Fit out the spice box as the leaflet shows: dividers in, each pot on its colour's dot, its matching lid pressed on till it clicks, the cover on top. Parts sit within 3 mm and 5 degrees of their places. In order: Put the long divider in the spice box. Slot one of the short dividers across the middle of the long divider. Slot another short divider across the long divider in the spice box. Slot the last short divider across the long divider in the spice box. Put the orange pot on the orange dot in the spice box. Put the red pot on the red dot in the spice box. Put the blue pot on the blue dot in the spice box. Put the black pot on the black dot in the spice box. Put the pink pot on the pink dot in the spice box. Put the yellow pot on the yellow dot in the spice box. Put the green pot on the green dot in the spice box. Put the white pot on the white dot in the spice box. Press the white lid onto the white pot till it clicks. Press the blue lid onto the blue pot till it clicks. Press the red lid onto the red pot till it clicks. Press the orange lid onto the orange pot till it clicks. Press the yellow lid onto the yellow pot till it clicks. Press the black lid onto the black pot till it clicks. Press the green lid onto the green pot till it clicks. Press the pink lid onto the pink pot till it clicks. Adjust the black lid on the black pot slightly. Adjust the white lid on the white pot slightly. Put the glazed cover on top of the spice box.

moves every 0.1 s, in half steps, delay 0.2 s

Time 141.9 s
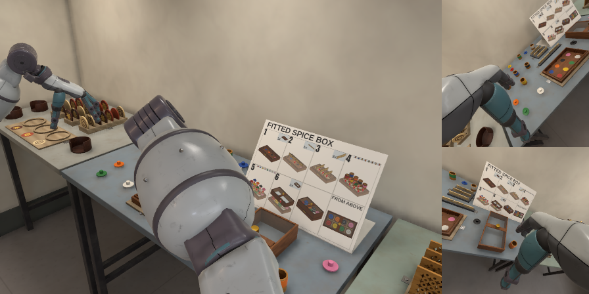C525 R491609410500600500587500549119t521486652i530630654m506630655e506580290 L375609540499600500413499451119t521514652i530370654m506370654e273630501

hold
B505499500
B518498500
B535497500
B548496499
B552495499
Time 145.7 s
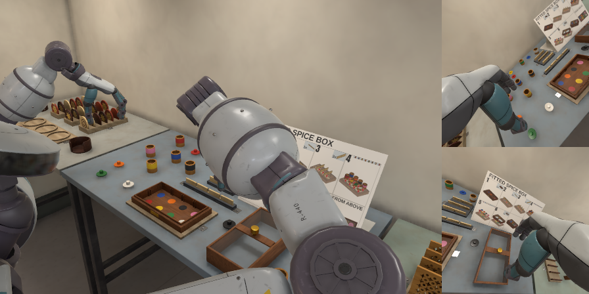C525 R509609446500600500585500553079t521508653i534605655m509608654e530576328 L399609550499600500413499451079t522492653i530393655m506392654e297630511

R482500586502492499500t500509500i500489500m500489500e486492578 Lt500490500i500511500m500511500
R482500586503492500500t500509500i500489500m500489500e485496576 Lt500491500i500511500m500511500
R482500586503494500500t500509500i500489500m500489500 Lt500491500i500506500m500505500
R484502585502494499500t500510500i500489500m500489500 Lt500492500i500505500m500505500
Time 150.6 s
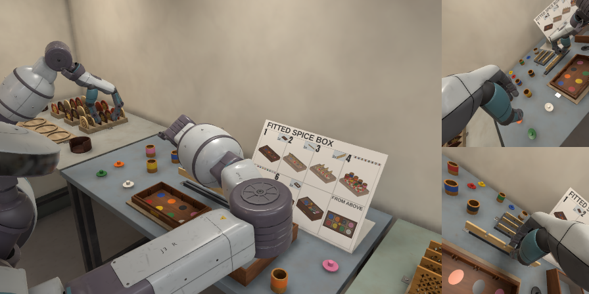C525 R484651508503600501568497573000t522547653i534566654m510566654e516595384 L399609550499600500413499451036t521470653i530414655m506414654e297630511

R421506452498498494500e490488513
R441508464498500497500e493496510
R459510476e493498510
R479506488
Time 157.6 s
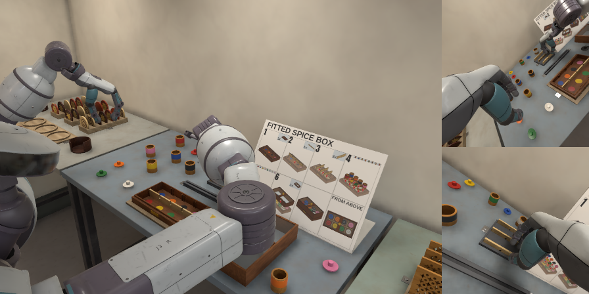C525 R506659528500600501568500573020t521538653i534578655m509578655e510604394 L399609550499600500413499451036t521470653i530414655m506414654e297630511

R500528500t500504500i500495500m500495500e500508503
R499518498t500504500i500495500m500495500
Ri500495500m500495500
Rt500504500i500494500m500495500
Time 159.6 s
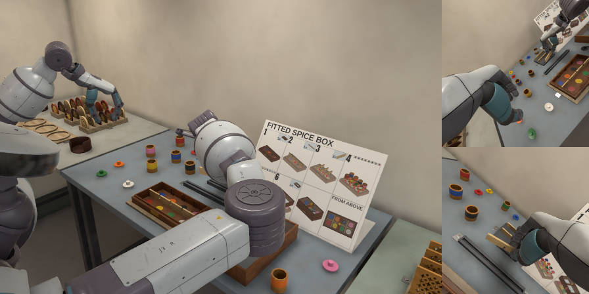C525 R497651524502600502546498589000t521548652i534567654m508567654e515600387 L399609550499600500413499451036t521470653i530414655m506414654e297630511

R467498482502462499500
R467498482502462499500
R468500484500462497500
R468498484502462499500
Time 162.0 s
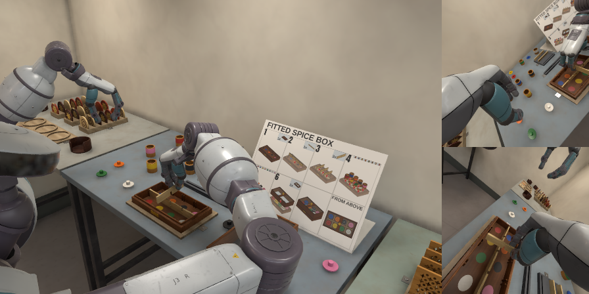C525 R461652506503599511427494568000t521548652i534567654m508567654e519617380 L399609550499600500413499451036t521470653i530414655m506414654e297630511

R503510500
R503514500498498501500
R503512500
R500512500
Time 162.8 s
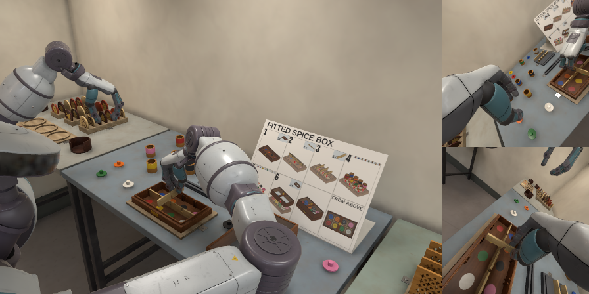C525 R462656506502600510426495567000t521548652i534567654m510567654e519619381 L399609550499600500413499451036t521470653i530414655m506414654e297630511

R496500495
R498504497495500504500
R500508500492500506500
R501512502492500509500
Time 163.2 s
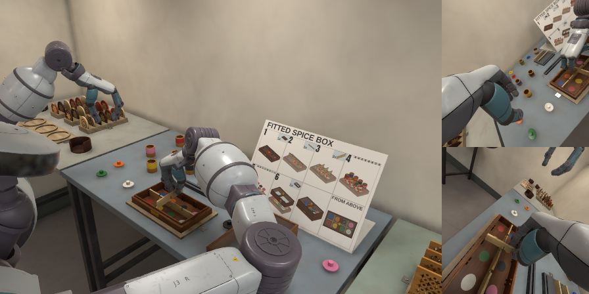C525 R461657505502600509426495567000t521548652i534566654m510567654e519620380 L399609550499600500413499451036t521470653i530414655m506414654e297630511

R501512502493500508500
R502512503494500505500
R502512503
R502516503498500501500e498502501
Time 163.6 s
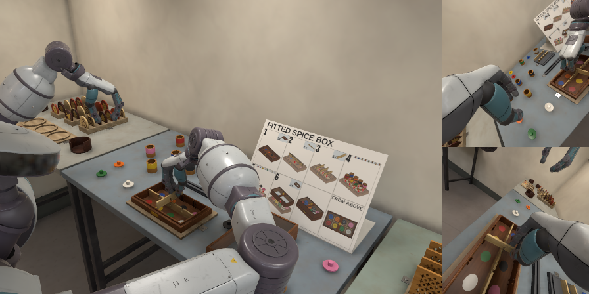C525 R461659505497600504427495568000t521548652i534566654m510567654e518622382 L399609550499600500413499451036t521470653i530414655m506414654e297630511

R503520500
R504526502
R502530503
R501520502
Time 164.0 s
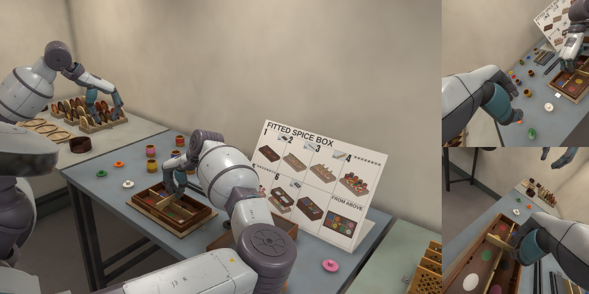C525 R461662505496600503427495568000t522547652i535567654m510567654e517623382 L399609550499600500413499451036t521470653i530414655m506414654e296630511

R500514500
hold
Rt503525490
hold
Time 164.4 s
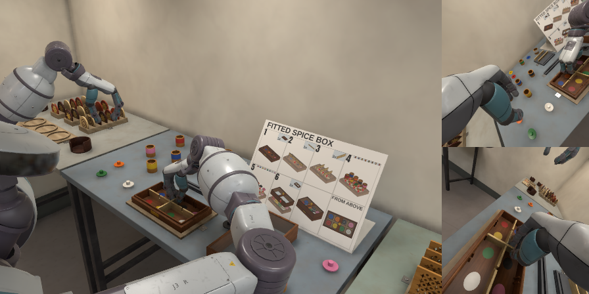C525 R462666506496600503427495568000t522547652i535567654m510567654e517625382 L399609550499600500413499451036t521470653i530414655m506414654e297630511

hold
R500502500t501513496i498493498m499494497
Rt499500500i500499500m500499500
R500504500t500499500i500501500m500501500
hold
Rt500500499i500501499m500501499
Ri500501500m500501500
Rt500496500i500506500m500505500
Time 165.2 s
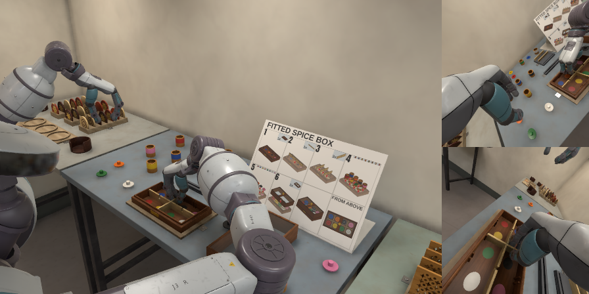C525 R462666506496600503427495568003t521545653i535568654m510569654e517625382 L399609550499600500413499451036t521470653i530414655m506414654e297630511

Rt500491500i500511500m500511500
Rt500491501i499508500m499509500
Rt500496501m499505501
hold
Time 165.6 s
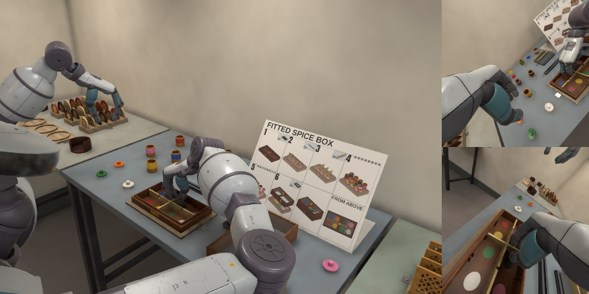C525 R462666506496600503427495568020t521538652i535577654m510578654e517626382 L399609550499600500413499451036t521470653i530414655m506414654e297630511

hold
Rt500501500
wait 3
R500482500
R503464500
R513444508500506500500e502464506
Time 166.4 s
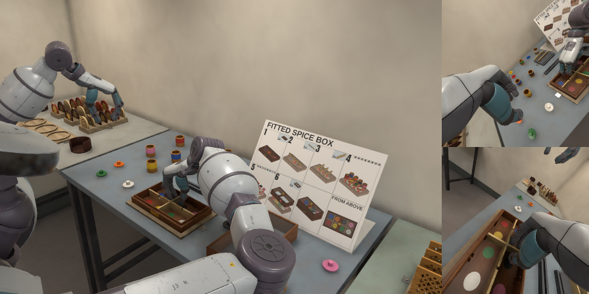C525 R462665506496600503427495568020t521538653i534578654m509579655e517625382 L399609550499600500413499451036t521470653i530414655m506414654e297630511

R526440515498512501500e502456506
R540452523498524501500
R544474525500532500500
R545490526499538498500
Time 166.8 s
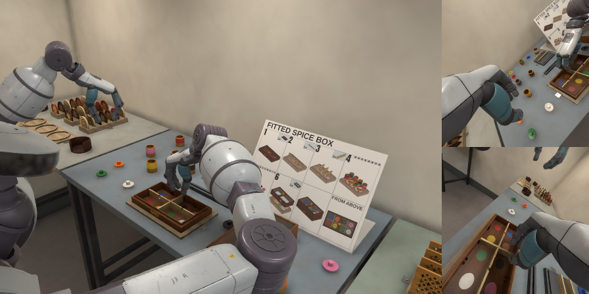C525 R466654509496600502433495574020t521538653i534578654m509579655e518618383 L399609550499600500413499451036t521470653i530414655m506414654e297630511

R542492523499540498500
R540494523500540500500e507468490
R540496523500540500500
R540498523499538498500
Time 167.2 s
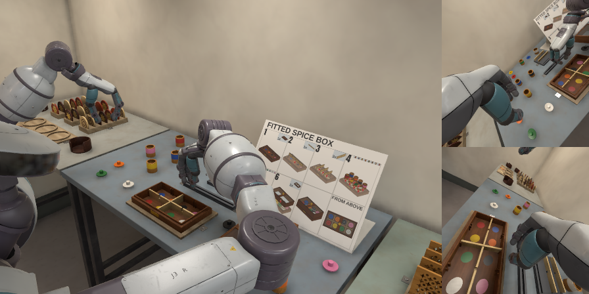C525 R475653514497600502455497589020t521538653i534578654m509579655e519612382 L399609550499600500413499451036t521470653i530414655m506414654e297630511

R538498524499538498500
R538500524500540497500
R540500523502540499500
R540500523500538500500e495474506
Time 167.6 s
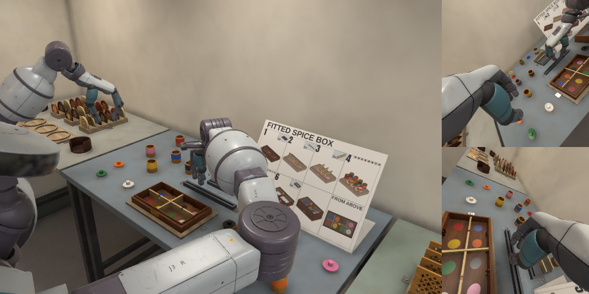C525 R483652518498600502481498598020t521538653i534578654m509579655e518607382 L399609550499600500413499451036t521470653i530414655m506414654e297630511

R541498524499538498500e489470516
R541500524499540498500e488472517
R540502523499540498500e488480517
R540502523499540498500e484478522
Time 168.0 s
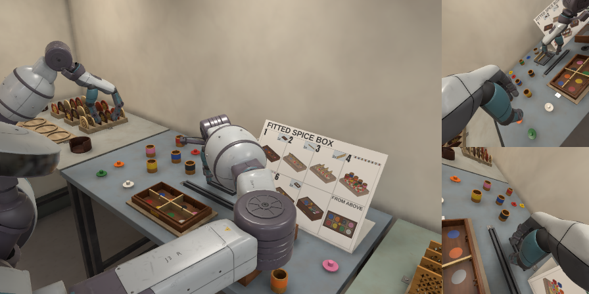C525 R491652523498600502509499600020t521538653i534578654m509579655e517602384 L399609550499600500413499451036t521470653i530414655m506414654e297629511

R538502524499538498500
R538502524500538497500
R538504524499538498500
R540504523499540498500
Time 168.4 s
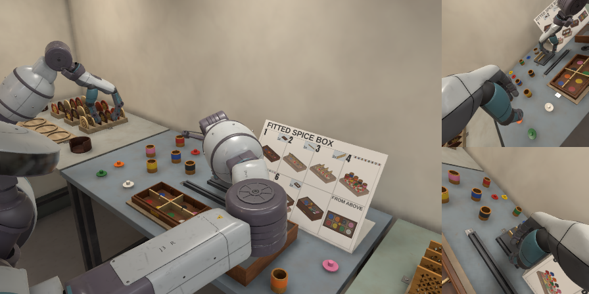C525 R499653528498600501536499593020t521538653i534578654m509579655e513599389 L399609550499600500413499451036t521470653i530414655m506414654e297630511

R541506524499540498500
R545512526499538498500e469494538
R546518528499534498500e467510542
R536526521499524498500e477534532
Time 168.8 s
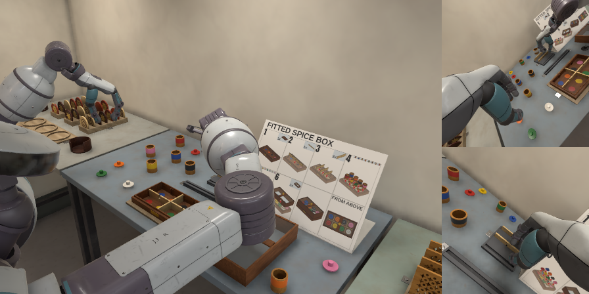C525 R508654533499600501560500580020t521538653i534578654m509579655e508597396 L399609550499600500413499451036t521470653i530414655m506414654e297630511

R522532513e489540518
R509522506
R504508502500500497500
hold
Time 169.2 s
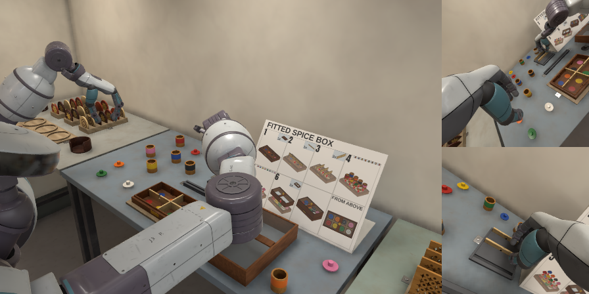C525 R514659537499600500568501573020t521538653i534578654m509579655e505603401 L399609550499600500413499451036t521470653i530414655m506414654e297630511

hold
hold
hold
R500516500t500503500i500498500m500496499
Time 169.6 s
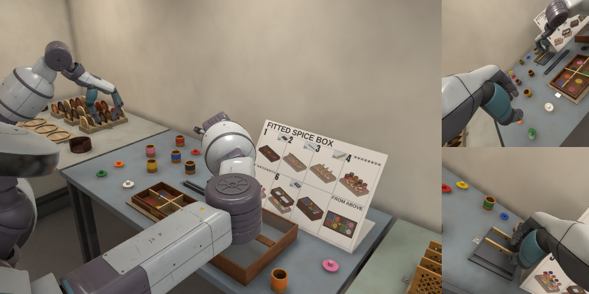C525 R513659537500600500568500573020t521538653i534578654m509579655e504603401 L399609550499600500413499451036t521470653i530414655m506414654e297630511

R500528500t500505500i500496500m500494499
R499536498m500495500
R500528500t500504500i500496500m500496500
R500518500t500504500i500496500m500496500
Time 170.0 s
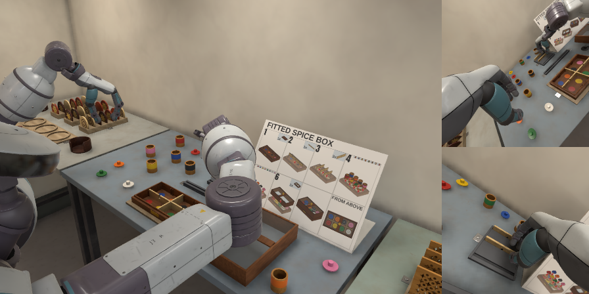C525 R514663537500600500568500573012t522542653i534575654m509574654e505606401 L399609550499600500413499451036t521470653i530414655m506414654e297630511

Rt500504500i500496500m500495500
Rt500504500i500496500m500495500
Rt500504500i500496500m500495500
Rt500499500i500496500m499500500
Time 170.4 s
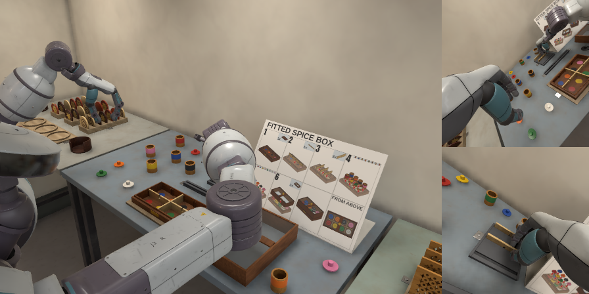C525 R513665537500600500568500573004t522545653i534570654m510569655e505607401 L399609550499600500413499451036t521470653i530414655m506414654e297630511

hold
Rt501512496i499496498m499494497
Rt502524492i498492497m499489495
R500498500t503531487i497489495m499486493
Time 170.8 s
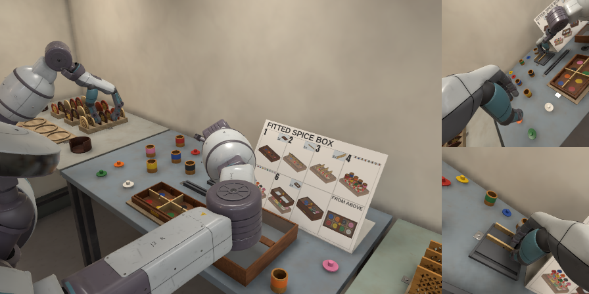C525 R514665537500600500568500573002t522545653i534567654m509568654e505607401 L399609550499600500413499451036t521470653i530414655m506414654e297630511

R500484500t503529488i497488495m499486493
R497466500
R486444495500496500500i497487495e502464496
R473434490500490500500
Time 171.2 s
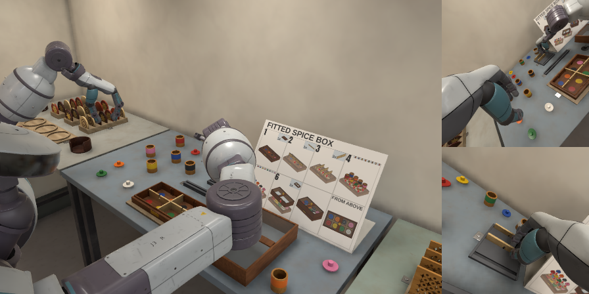C525 R513662537500600500568500573000t522548653i533568654m510567654e505606401 L399609550499600500413499451036t521470653i530414655m506414654e297630511

R459444486502480499500
R450468483500468497500
R448484484500462497500
R451490484502460499500e522500473
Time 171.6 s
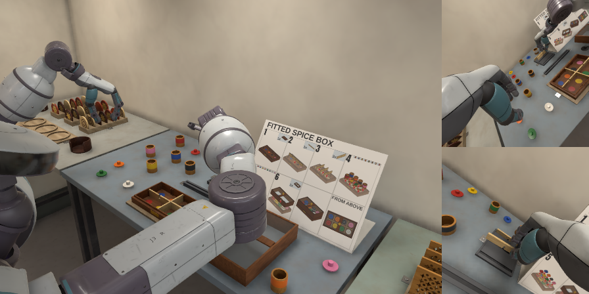C525 R506652534501600501558498582000t522548653i533568654m510567654e508600397 L399609550499600500413499451036t521470653i530414655m506414654e296630511

R451494484500460500500
R452494483502460499500
R451496484502460499500
R454500485502462499500
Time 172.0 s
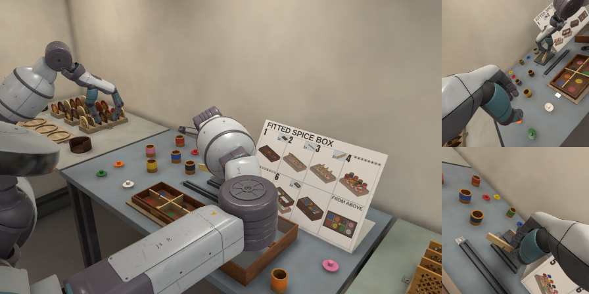C525 R496650531503600502533497594000t522548653i533568654m510567654e512601392 L399609550499600500413499451036t521470653i530414655m506414654e296630511

R452500486502462499500e510510487
R452500486502460499500
R452500483502460499500
R452500483500460500500
